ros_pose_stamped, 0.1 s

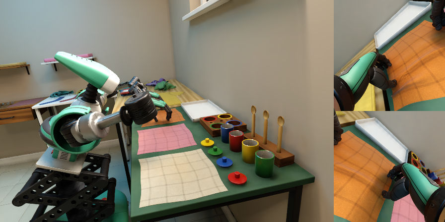R 518 16 807, 5 0 -100, 100 -4 5, 47, tips 15 16 125, 21 77 126, 4 78 125, -13 77 122, -27 79 109. L 519 215 804, 7 0 -100, -100 5 -7, 47, tips 15 -15 125, 21 -76 125, 4 -77 125, -13 -76 121, -27 -80 110. Base. Camera 377 -1005 1189, 16 94 -31, 97 -20 -11
right_pose: {position: {x: 0.5179, y: 0.0162, z: 0.8070}, orientation: {x: 0.721, y: 0.693, z: 0.019, w: 0.019}}
right_gripper: {position: 0.0469}
right_thumb: {thumb_x: 0.0152, thumb_y: 0.0155, thumb_z: 0.1247}
right_index: {index_x: 0.0213, index_y: 0.0770, index_z: 0.1255}
right_middle: {middle_x: 0.0042, middle_y: 0.0778, middle_z: 0.1252}
right_ring: {ring_x: -0.0126, ring_y: 0.0769, ring_z: 0.1217}
right_little: {little_x: -0.0274, little_y: 0.0786, little_z: 0.1091}
left_pose: {position: {x: 0.5185, y: 0.2154, z: 0.8037}, orientation: {x: -0.689, y: 0.724, z: -0.025, w: 0.023}}
left_gripper: {position: 0.0466}
left_thumb: {thumb_x: 0.0150, thumb_y: -0.0153, thumb_z: 0.1247}
left_index: {index_x: 0.0210, index_y: -0.0765, index_z: 0.1253}
left_middle: {middle_x: 0.0039, middle_y: -0.0773, middle_z: 0.1254}
left_ring: {ring_x: -0.0127, ring_y: -0.0765, ring_z: 0.1215}
left_little: {little_x: -0.0271, little_y: -0.0801, little_z: 0.1096}
base: {forward: 0.0000, left: 0.0000, turn_left: 0.000}

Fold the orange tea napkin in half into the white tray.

right_pose: {position: {x: 0.5172, y: 0.0161, z: 0.7975}, orientation: {x: 0.720, y: 0.693, z: 0.019, w: 0.019}}
right_gripper: {position: 0.0335}
right_thumb: {thumb_x: 0.0162, thumb_y: 0.0305, thumb_z: 0.1227}
right_index: {index_x: 0.0203, index_y: 0.0690, index_z: 0.1245}
right_middle: {middle_x: 0.0043, middle_y: 0.0748, middle_z: 0.1252}
right_ring: {ring_x: -0.0126, ring_y: 0.0760, ring_z: 0.1217}
right_little: {little_x: -0.0273, little_y: 0.0781, little_z: 0.1091}
left_pose: {position: {x: 0.5189, y: 0.2155, z: 0.7962}, orientation: {x: -0.689, y: 0.724, z: -0.025, w: 0.023}}
left_gripper: {position: 0.0313}
left_thumb: {thumb_x: 0.0160, thumb_y: -0.0313, thumb_z: 0.1217}
left_index: {index_x: 0.0210, index_y: -0.0684, index_z: 0.1243}
left_middle: {middle_x: 0.0039, middle_y: -0.0724, middle_z: 0.1244}
left_ring: {ring_x: -0.0127, ring_y: -0.0756, ring_z: 0.1214}
left_little: {little_x: -0.0271, little_y: -0.0772, little_z: 0.1097}
